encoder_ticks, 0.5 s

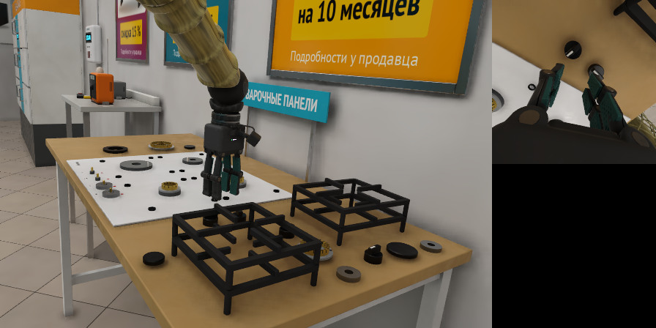R joints 116 50 43 97 -74 -62 -67, 767 -377 72, 0 1 -100, -98 -22 0, 45. Torso joints 658. Base. Camera 298 -1084 344, 59 77 -24, 81 -59 7
3370,2615,2532,3148,1202,1339,1287,45,658,0,0,2048

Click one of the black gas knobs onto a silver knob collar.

3349,2620,2532,3082,1215,1337,1221,45,657,0,0,2048
